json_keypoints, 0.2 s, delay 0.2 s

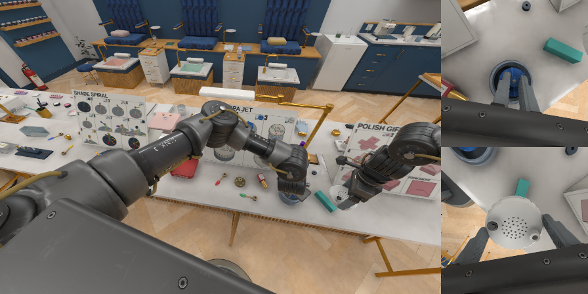R 518 -320 120, 0 0 -100, 96 -28 0, 92. L 515 -157 74, 45 -30 -84, -55 -83 0, 16. Base. Head 20 48. Camera 124 26 669, 63 23 -74, 34 -94 0
{"right": {"points": [518.7, -319.7, 239.9, 464.5, -304.2, 120.0, 572.0, -335.8, 119.8]}, "left": {"points": [460.0, -121.2, 175.1, 504.8, -171.9, 74.4, 524.4, -142.1, 74.4]}, "base": [0.0, 0.0, 0.000], "head": [0.350, 0.838]}

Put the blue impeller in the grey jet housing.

{"right": {"points": [518.6, -319.4, 240.2, 470.7, -305.8, 120.3, 565.6, -333.7, 120.1]}, "left": {"points": [461.5, -120.5, 173.8, 510.5, -164.8, 73.1, 521.7, -147.8, 73.2]}, "base": [0.1, 0.0, 0.000]}
